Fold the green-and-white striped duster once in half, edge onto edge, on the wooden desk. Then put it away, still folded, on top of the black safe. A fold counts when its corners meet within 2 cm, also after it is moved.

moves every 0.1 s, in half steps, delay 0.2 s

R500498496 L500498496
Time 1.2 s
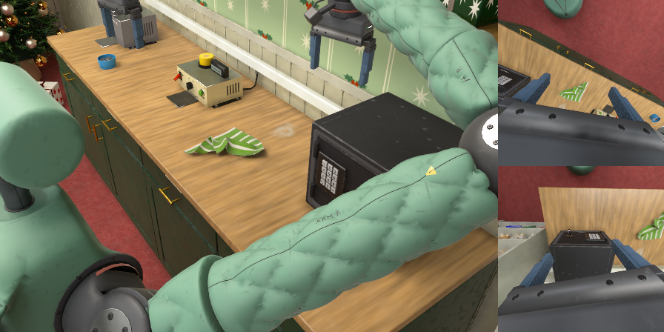C537 R547609477500600500425500567110e573576354 L422612534500600500425500567110e299561504

hold
L498496499
L495496502
L489498506501502498500e505500504
L484500511e499502502
L481500514502504496500e497506503
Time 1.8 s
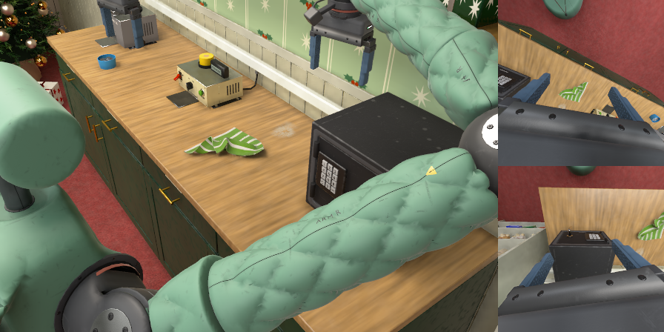C537 R547609477500600500425500567110e573576354 L422612534500600500425500567110e298562504

L479500519502504496500e492510503
L473502523502504496500e490512502
L469506526502504496500e488514502
L466506529502506496500e484516502
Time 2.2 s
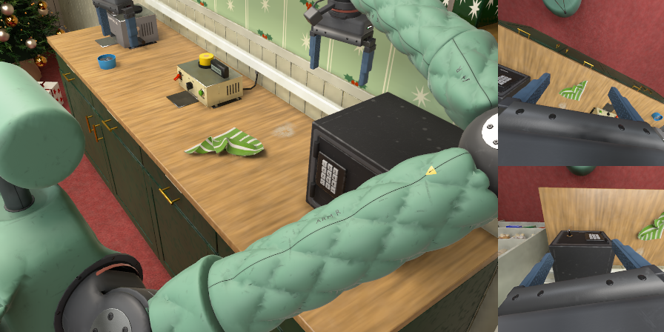C537 R547609477500600500425500567110e573576354 L418613539503600500427502569110e295564503

L462508532500508496500e481520503
L460510533501508494500e478522501
L457516534502508494500e476526500
L454518537502508494500e475528502
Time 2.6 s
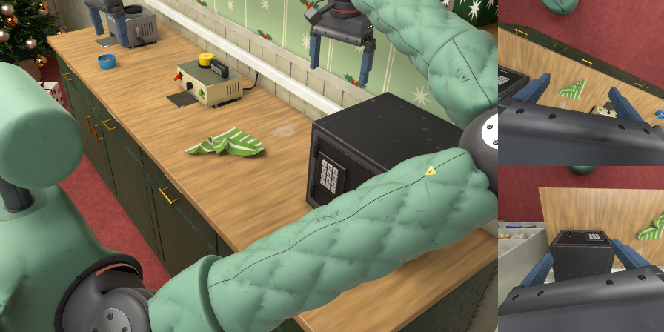C537 R547609477500600500425500567110e573576354 L410615546506600500431504572110e289569503

L453520539502510494500e475532502
L450526541502512494500e472536503
R502498496 L448532541502514494500e472540503
L448534541501514494500e473542506
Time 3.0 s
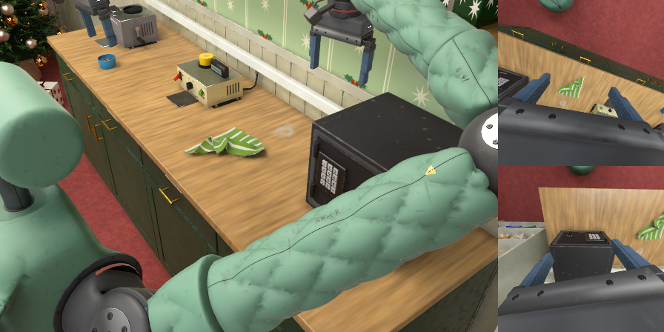C537 R547609477500600500425500567110e573576354 L401620554511599501436506576110e281577501

L448540541501516494500e473548508
L450546541502516494500e475550509
L452552540502518494500e476554511
L457556538502520494500e478558515
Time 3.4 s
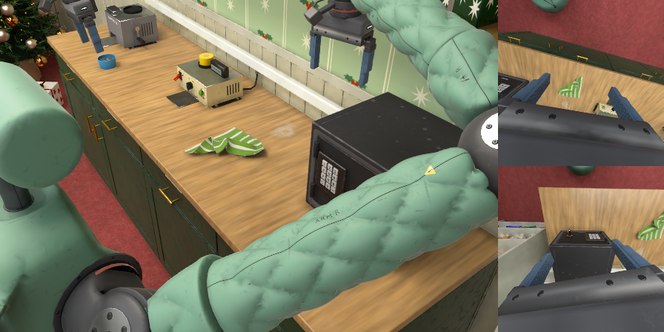C537 R547609477500600500425500567110e573576354 L390628563516599500445509583110e273587501

L461560535502522494500e481560518
L466564533502522494500
L469570532502524494500
L476576531503526493500e491576527
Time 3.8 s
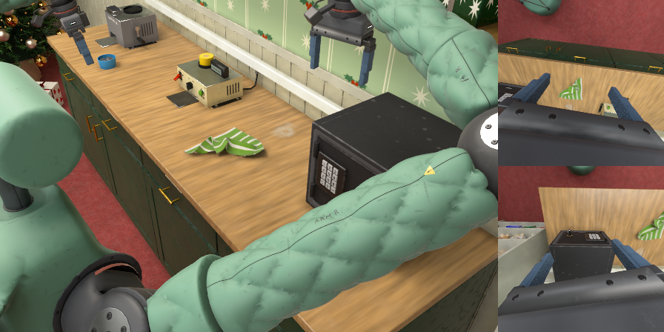C537 R547609477500600500425500567110e573576354 L381641572520598498458510590110e266600502

L483576530505526493500e494580530
L490582528504530495500e499584537
L495580526504532495500e505582539
L502582525504532495500e509586541
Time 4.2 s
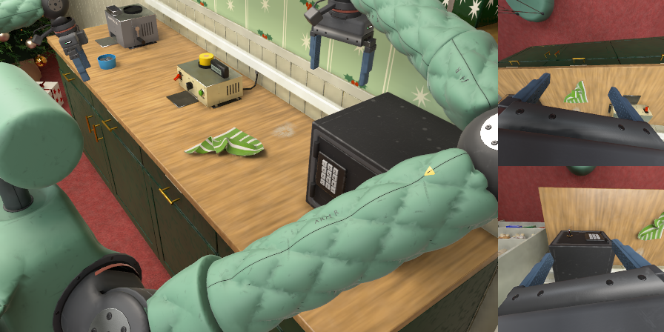C537 R547609477500600500425500567110e573576354 L377657579525597496476510597110e262613504

L509578525505534493500e516586544
L515576526505536493500e521584546
L519572528505536493500e527582549
L525570528505536493500e530574548
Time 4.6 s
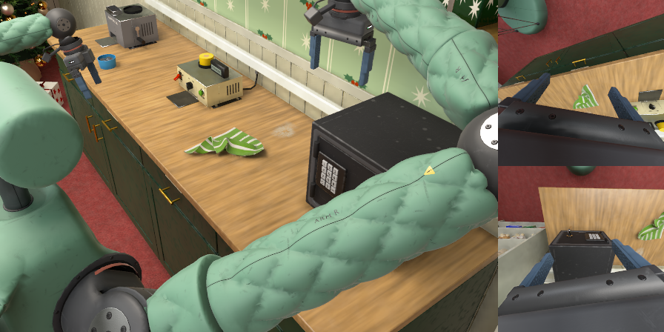C537 R547610477500600500425500567110e573576354 L377674585527596492501508600110e263627510

L530568526505538493500e537566551
L533566525507540494500e541562552
L537562525507540494500
L540560524509540495500
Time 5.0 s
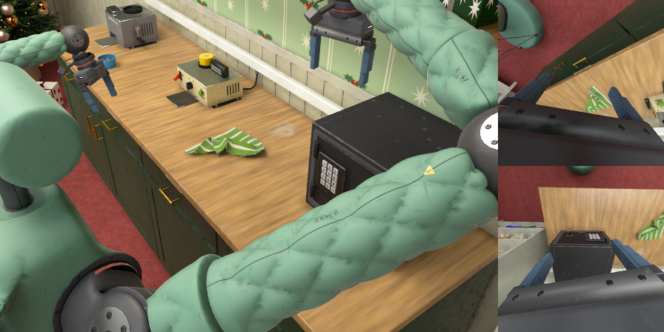C537 R547609477500600500425500567110e573576354 L383690592529595487528504596110e267640517

Re501502513 L543558521508540497500e550550550
L546552520508540497500e552542551
L552550520511542496500e558540551
L557552520510544498500e567534557
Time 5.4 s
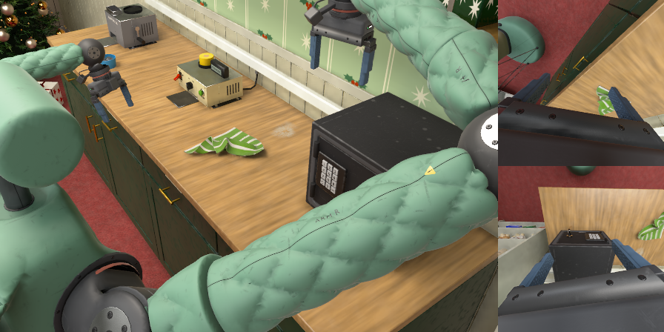C537 R547610477500600500425500567110e573576354 L390702597529595484552499586110e274650525

L549544519509540499500e560526548
L546534515509538499500e556520542
L545534513509538499500e558514542
L545528513511536500500e559510541
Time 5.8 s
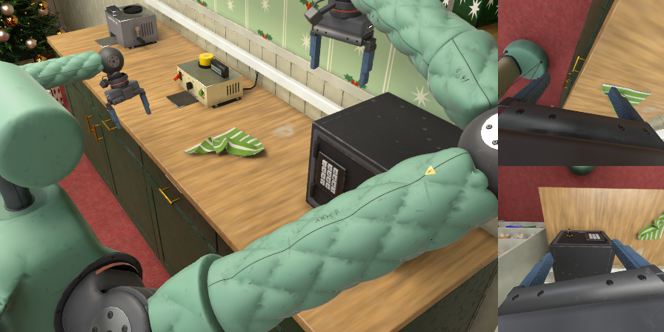C537 R547610477500600500425500567110e573576354 L401712602525595482575493566110e285655534

L542522514511534500500e556506537
L538520512509532499500e555504535
L538518514508532501500e558498536
L536514513510532502500e556500533
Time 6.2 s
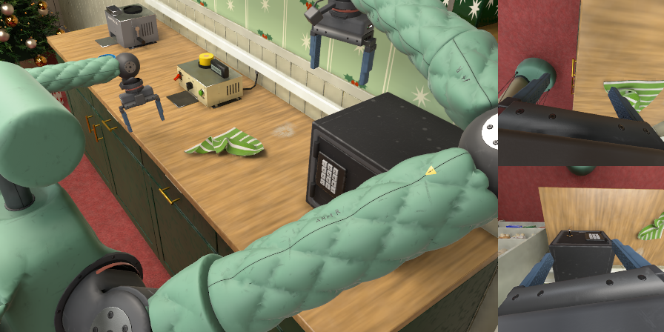C537 R547609477500600500425500567110e573576354 L410719605520596482589490544110e294656541

L531508513510530502500e551498528
L528508512507526503500e551492528
L526504511507524503500e548494525
L524502510507522503500e548494525
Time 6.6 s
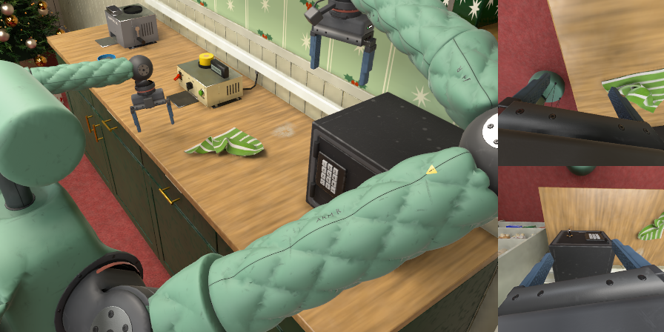C537 R547609477500600500425500567110e573576354 L417722608515598484597489522110e303656546

L520500509507520503500e541492520
L518500510506518502500e543496521
L514498508506516502500e540490519
L510498507506514502500
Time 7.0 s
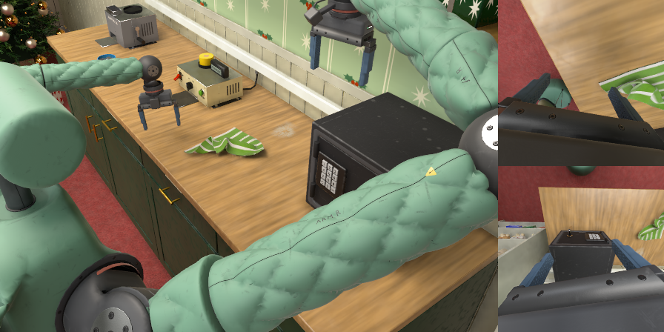C537 R547609477500600500425500567110e573576354 L422724611510599486599491506110e309653550

L511496505504512502500
L509496504504510502500
L506496502504508502500e526498511
L504496500502506501500
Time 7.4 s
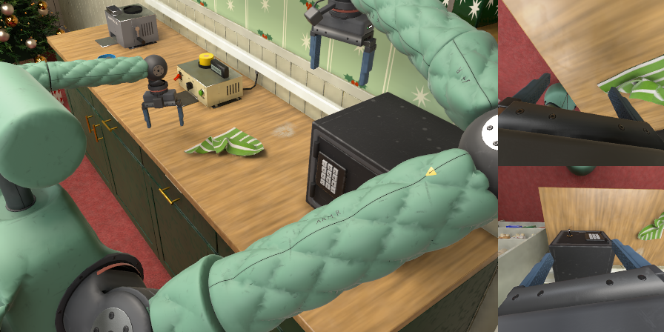C537 R547609477500600500425500567110e573576354 L424724613508599488600492496110e313651551

hold
hold
hold
hold
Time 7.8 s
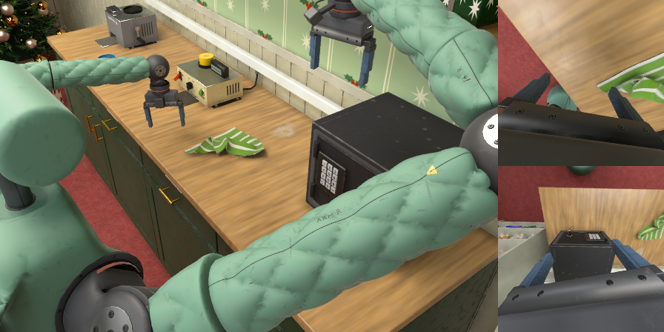C537 R547609477500600500425500567110e573576354 L425724614507599489599493493110e315651552

hold
hold
L500492496
hold
L500492496
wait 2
R494506504502502501500
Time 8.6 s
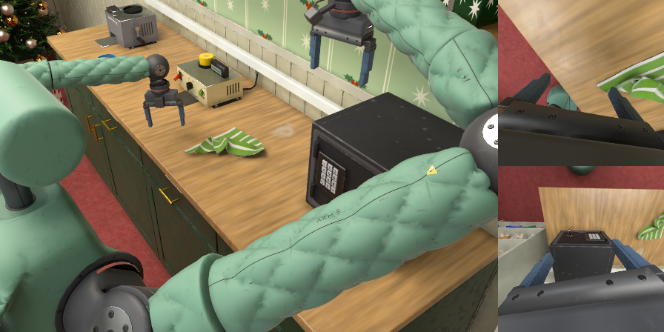C537 R547609477500600500425500567110e573576354 L425724613507599489599493493110e314651552

R488516512502504501497 L500496496500500500496
R479532528502508501500
R471544542502512501494 L501498498500500500497
R463556556503516503500e493504571
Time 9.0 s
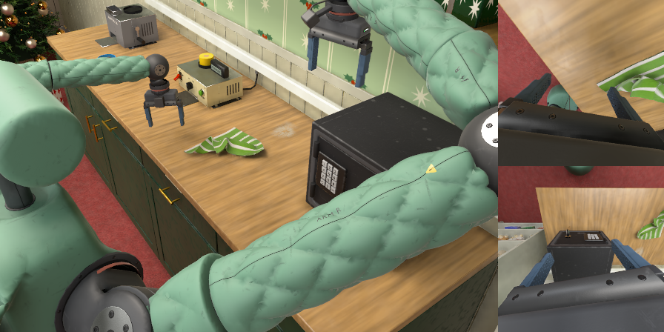C537 R546612479499600501427499568107e573576355 L425723613507599489599493493106e314651552

R457566564503518503497e490506579 L499496497500500500496
R454568567504520502500e490510583
R454568565504520502497e491514586 L500494496502500501497
R454568565505520504500e491516587
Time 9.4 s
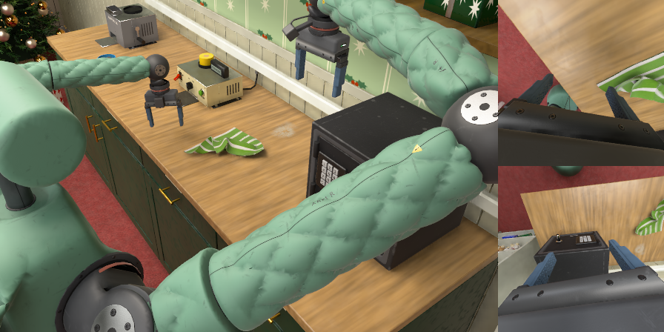C537 R538625492498600502435497576100e572576366 L425724613507599489599492493099e314651552

R454570565505518504496e488518588 L502496496500500500496
R454572567505518504500e484522593
R455570570506520502497e481524594 L499496497500500500497
R455570570506520502500e479526593
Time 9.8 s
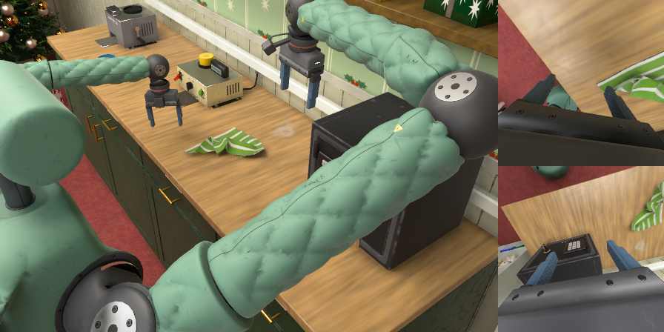C537 R528639506496600504446494584093e570578380 L425724613506599489599493493092e314650552

R454568567504520502497e477528594 L500494496500500500496
R454570567503518503500e474532596
R456568566505518504496e473534593 L502496496500500500497
R456568566506520502500
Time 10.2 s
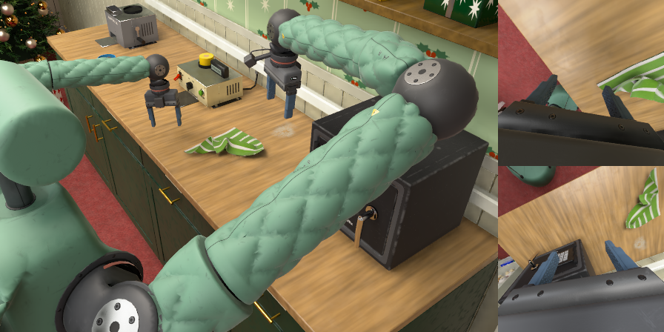C537 R519655521496600507459492591087e565581397 L425724613506599489599493493085e314651552

R456566566506520502497 L499496497500500500496
R454568567506518502500
R455568568504518502497e460544592 L499496497500500500497
R454568567503518503500e454544591
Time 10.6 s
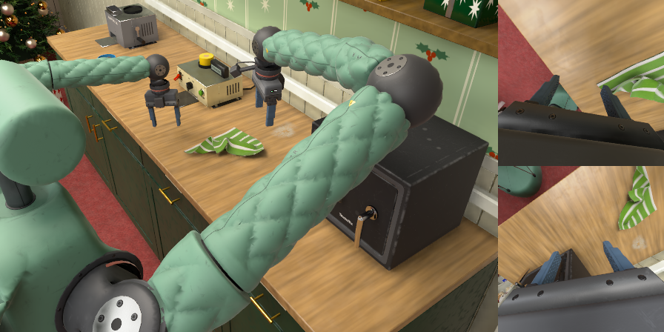C537 R509670536494599510472489595080e560586412 L425724613506599489599493493078e314651552

R454568567505520504497 L502494496502500501497
R454570567506520502500
R455568568506520502496 L502494496500500500496
R455568568506518502500
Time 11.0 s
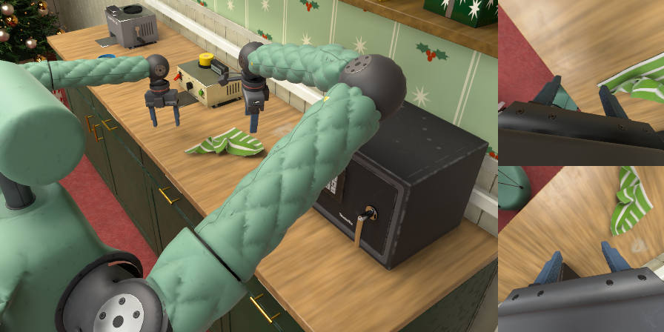C537 R500685551494599513486486598074e552593428 L425724613506599489599493493072e314651552

R456568566504518502497e442562584 L500496496500500500497
R454568567504520502500e436562583 L500496496
R455566568506520502497e435568581 L499496497500500500496
R456568566505518504500e434574576
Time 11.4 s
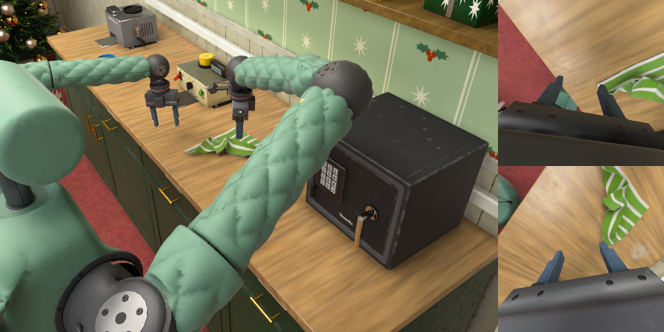C537 R491700566494599516500484599067e542602443 L425724613506599489599493493065e314651552

R458568567505518504496e430580577 L502496496500500500497
R455566568506520502500e427586573
R456566566504520502500e425594568
R459560559504518502500e426590562
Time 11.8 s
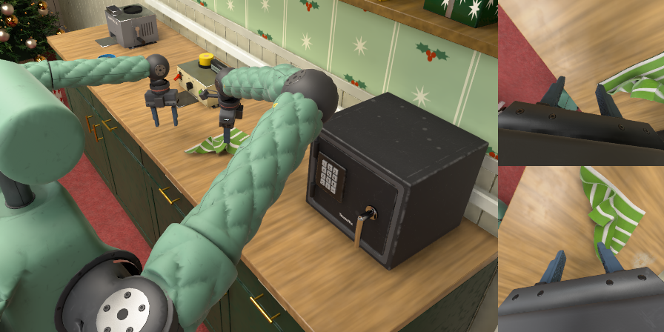C537 R481714581494598519514482597060e530613457 L425724613506599489599493493058e314651552

R468548549504514502497e431576549 L499494497500500500496
R476534535504510502500e444568539 L500494496
R486522522504506500500e464566528
R496508509503504499500e479556517
